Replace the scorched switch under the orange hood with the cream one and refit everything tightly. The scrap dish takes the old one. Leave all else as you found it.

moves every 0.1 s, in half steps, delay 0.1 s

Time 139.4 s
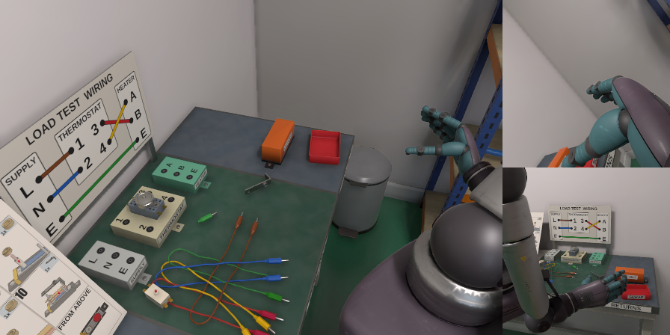C542 R586629414415503553550469581096t515488623i521606624m504606625r487607622l472604602e630554356

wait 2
Ri501500500r500489501l500498501
Ri502500500m501500500r500458494l502476507
Ri502500500m502500500r502437467l506446496
Rm502500500r503449447l507439468
Rr502477457l505461455
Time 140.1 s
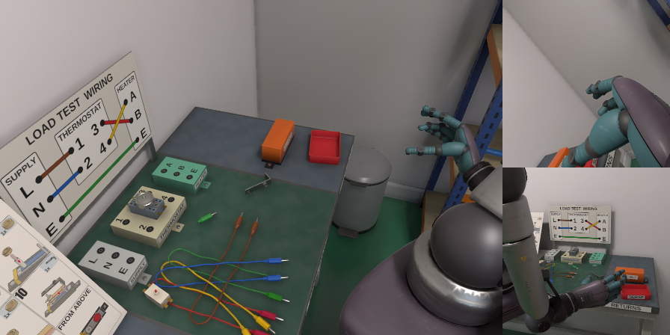C542 R586629414415503553550469581096t515488623i523605624m505606625r488563614l474577609e630554356

Rl501488464
Rr500500496l500500486
Rt500501500i501499500m500499500r500500495l500501494
R494500501499500496500t500511501i500492501m500489500
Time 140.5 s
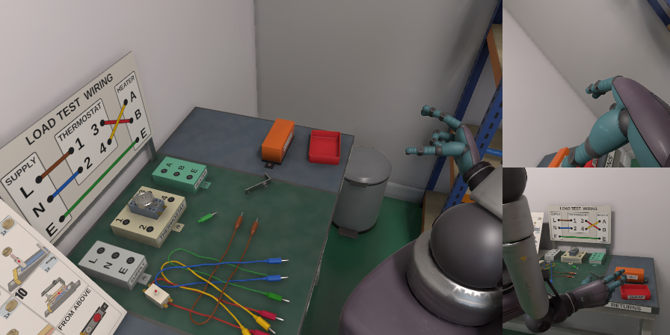C542 R586629414415503553550469581096t515488623i523606624m506606625r490540571l478538564e630554356

R488498503499498490500i500492501
R473498509497496478500t500507501i500493501m500495500
R458498515494494465500i500498500m500499500
R438496522494492450500i500498500m500499500
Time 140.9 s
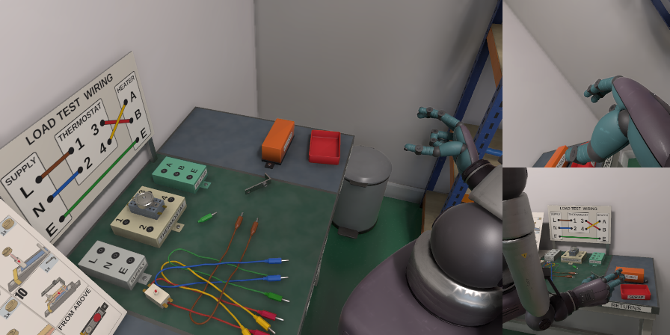C542 R585629415415507552547467582084t515498624i523597625m506597625r490540567l478539560e627552356

R423496528492490438500
R415496531495488430500
R411496531497486428500
R409496532499484428500
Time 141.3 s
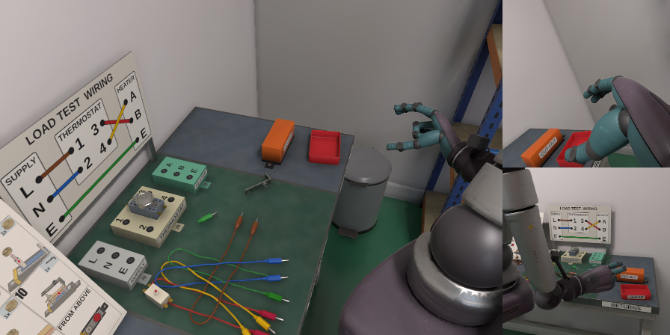C542 R573630419419536547531458586083t515498625i523595625m506596625r490540566l478539560e611540356

R409496532501482427500
R407498530503480427500
R407498530507480429500
R407498530509478428500
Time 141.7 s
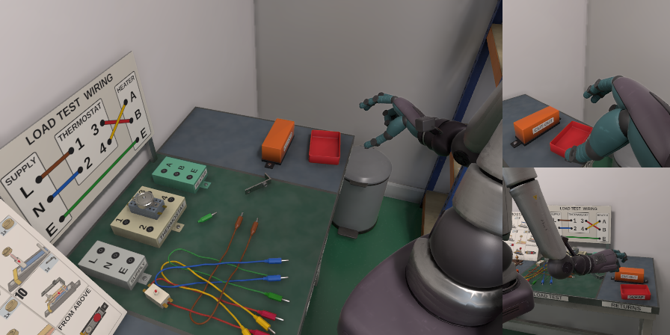C542 R559631425437568539502451587083t515498625i523595625m506596625r490540566l478539560e591530350

R407500530509476430500
R407500530511474430500
R407502530512474432500
R407502530514472434500
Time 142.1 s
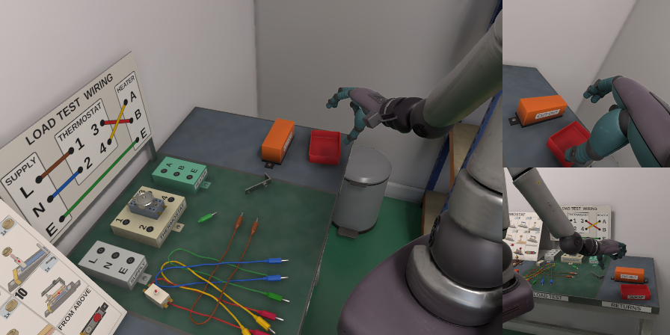C542 R544632430465586536470453583083t515498625i523595625m506596625r490540566l478539560e580527344

R407504530514470434500
R409506528514466436500
R408506526514464436500
R408506526515460440500
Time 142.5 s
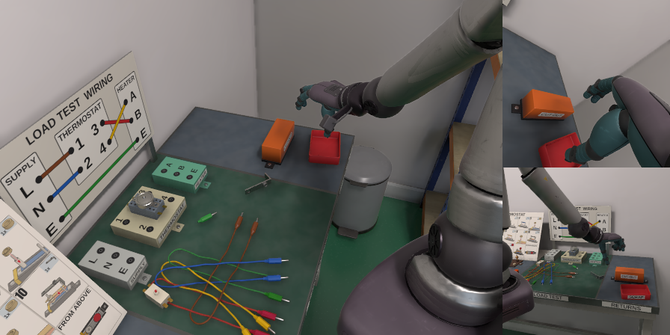C542 R529633436493592539440465572083t515498625i523595625m506596625r490540566l478539560e574527346

R407506526515456442500
R414506525513456446500
R424506522512458452500
R442504517508466465500
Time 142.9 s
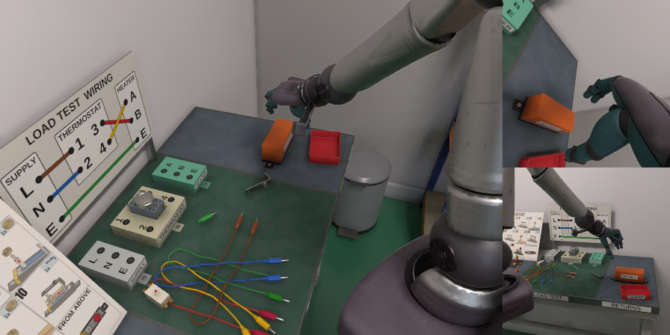C542 R515634441514587547416486552083t515498625i523595625m506596625r490540566l478539560e562529351

R461502511505476477500
R481500506502486488500
hold
R498500500
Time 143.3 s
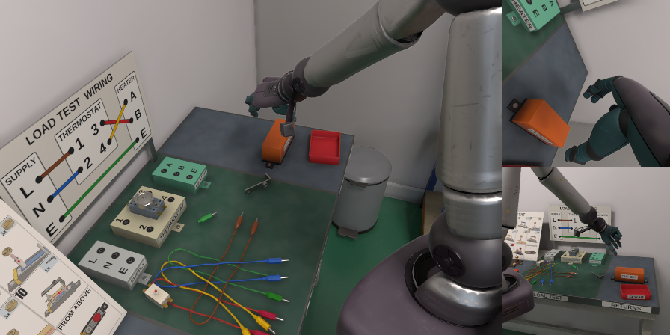C542 R507635444521582553408499538083t515498625i523595625m506596625r490540566l478539560e556531353

hold
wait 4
R504498498
R504496498
hold
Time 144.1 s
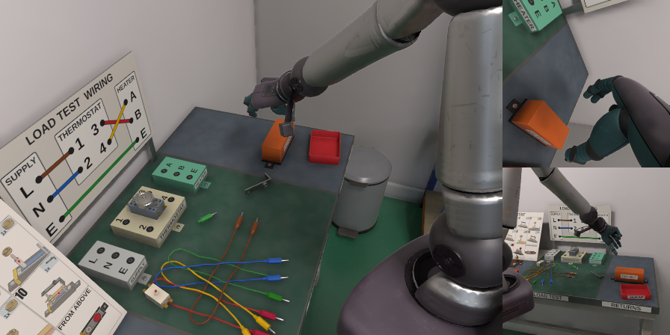C542 R506635444521582553407500537083t515498625i523595625m506596625r490540566l478539560e556531354

hold
hold
R507508511
R513520525t500514501i500493501m500493500r500501498l501501498
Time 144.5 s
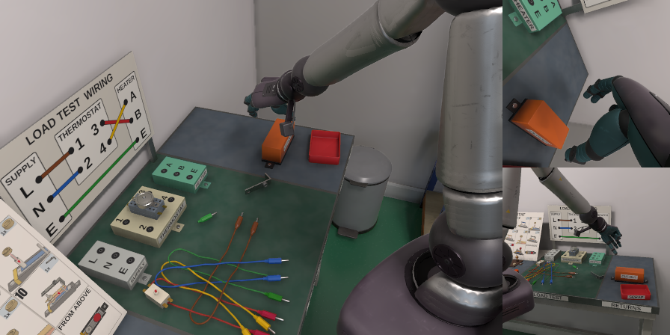C542 R506635444521582553407500537083t515498625i523595625m506596625r490540566l478539560e556531353

R522540550t500503500i500498500m500498500r500501500l501500500
R528556565t501520500i500490500m500490499r500500498l500500499
R528568563t500495499i500502499m500502500r500500501l500500501
R522574548
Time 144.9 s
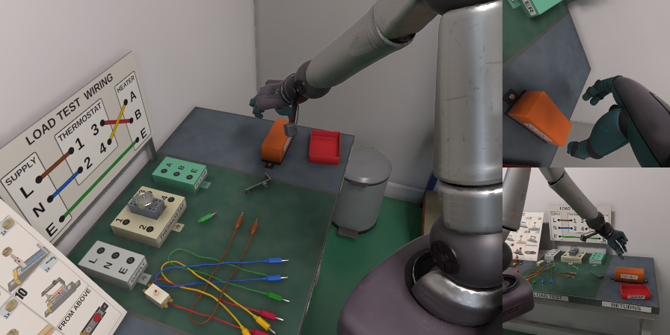C542 R510642452521582553407500537063t516511625i523588626m506589625r490540565l479539559e557534362

R511574525r500500501
R505570509
R502558500
R502540498
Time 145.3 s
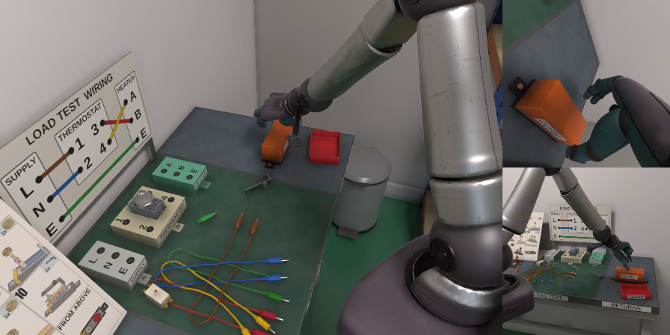C542 R512654457521582553407500537077t515501624i523593625m506593625r490540566l479539560e556540373

R502522498
hold
hold
hold
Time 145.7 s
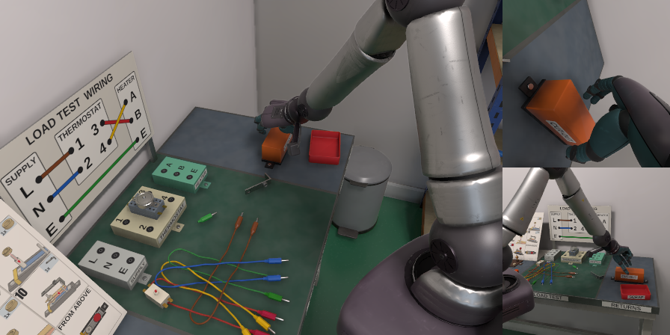C542 R512659457521582553407500537077t515501624i523593625m506593625r490540566l479539560e553543376

R502504500500498500500t500505500i500494500m500495500
R502512502
R502524502t500505500i500494500m500495500
R500532500t500505500i500494500m500495500
R502532498t500505500i500494500m500495500
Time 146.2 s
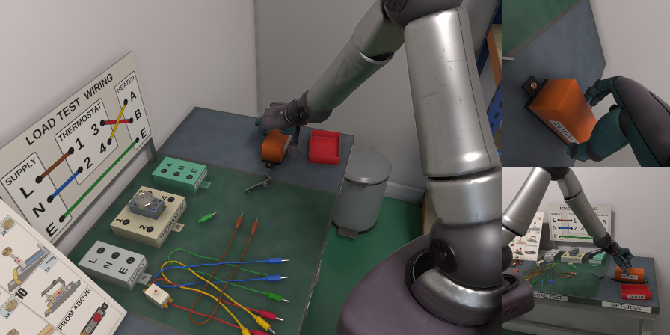C542 R512661457520582553407500536067t515506624i523587625m506588625r490540566l479539560e553544378

R502524498t500504500i500500501m500495500
R504514498t500504500i500501500m501500500
Rt500504500
Rt500504500i500501500
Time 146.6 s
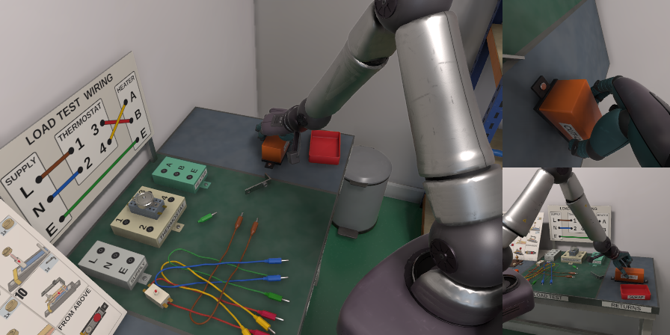C542 R512665457520582553407500536060t515511624i523586625m506586625r490540566l479539560e552547380

Rt500504500
Rt500504500
Rt500504500
Rt500503500
Rt500503500
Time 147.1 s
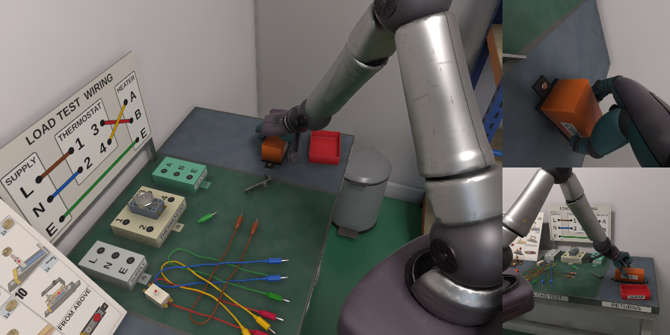C542 R512665457520582553407500536056t515516624i523588626m507587625r490540566l479539560e551547380

Rt500503500i500501500
Rt500504500i500498500m499497500
Rt501523494i499487499m499487497r500500498l500500498
Rt504541484i499477497m499477494r500500497l501500497
Rt505547478i498473496m499473492r500500497
Rt505546479r500500497l501501497
Rt505548477i498471495m499471492r500500497
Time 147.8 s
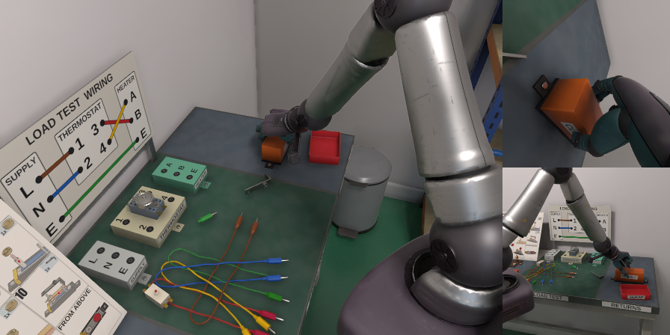C542 R512665457521582553407500536049t515522624i523585625m506585625r490540564l479539557e552547380

Rm500471492r500500497l500500498
R500498500r500500497l500500498
R500496500
Rr500501497l500501498
hold
R500498500
Rr500501498l500501498
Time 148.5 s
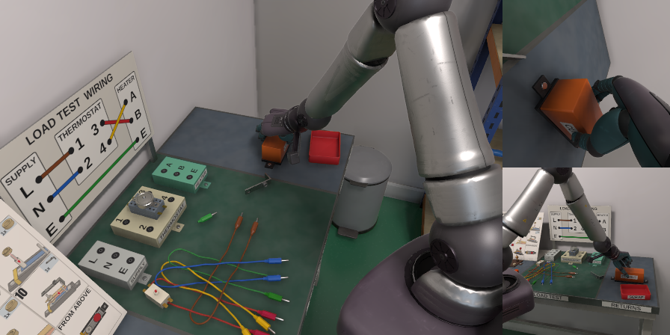C542 R512665457521582553407500536048t516521624i524585625m507585625r490541558l478541552e551547380

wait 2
R500492500i498472495r499502499
R500486500
R500480500
R500476498
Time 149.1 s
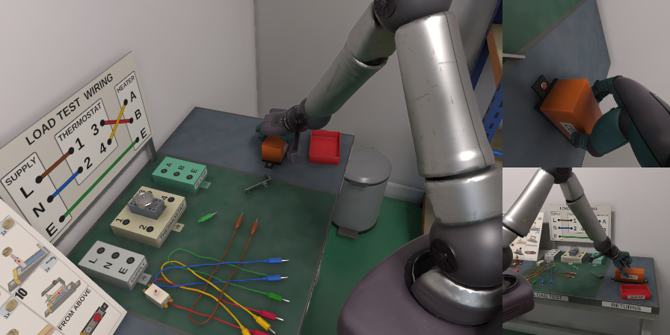C542 R512665457521582553407501536048t516521624i524584625m507585625r490543556l478542551e551547380

R499480496
R502488498
R502488500
R502486500
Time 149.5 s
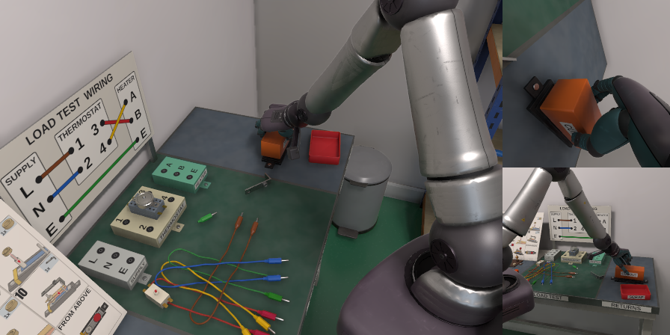C542 R511662457521582553407500536048t515521624i524584625m507584625r490543556l478542551e553545378

R502484498
R502482498
R502478498
R502472498
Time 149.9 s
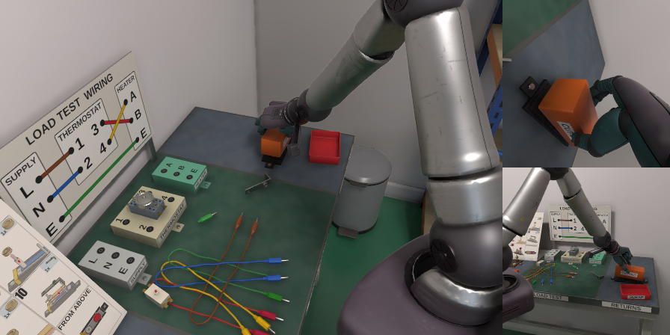C542 R511659457521582553407500536048t515521624i524584625m507584625r490543556l478542551e553544377

R502464498
R502458498
R502466500
R502478500
